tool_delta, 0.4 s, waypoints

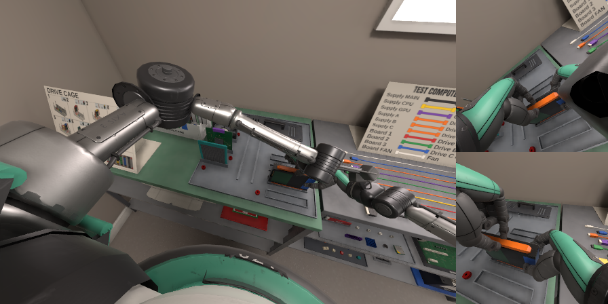R 286 496 277, -59 79 18, 27 -1 96, 21, tips 17 29 124, 24 64 125, 7 64 125, -10 43 56, -22 42 51. L 229 433 282, 1 100 6, -25 6 -97, 1, tips 15 -35 124, 16 -57 125, 7 -45 63, -10 -43 56, -22 -42 51. Base. Head 17 49. Camera 564, -1 77 64, 100 1 0

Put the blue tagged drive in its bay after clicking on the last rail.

R499501501500500501485t505523492i498489497m498488495r500499500l500500500 L500500499500500500504t500503500i500497500m500500501r500501500l500500500 B500500500 E500499
